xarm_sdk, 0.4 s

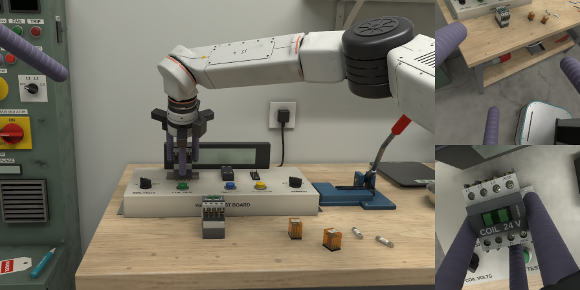R 816 -463 99, 27 -27 -93, -29 -94 18, 53. L 557 40 333, 13 -83 -54, -86 -36 35, 116. Camera 113 224 389, 63 -73 -24, -75 -66 2
right.set_servo_cartesian([816.5, -463.2, 99.2, 168.8, -19.2, -13.6])
right.set_gripper_position(387)
left.set_servo_cartesian([557.2, 40.0, 332.7, 146.8, -50.0, -40.5])
left.set_gripper_position(850)

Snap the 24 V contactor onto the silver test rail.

right.set_servo_cartesian([816.4, -463.5, 103.9, 168.6, -18.7, -13.1])
right.set_gripper_position(602)
left.set_servo_cartesian([556.0, 39.7, 332.9, 146.9, -50.2, -40.6])
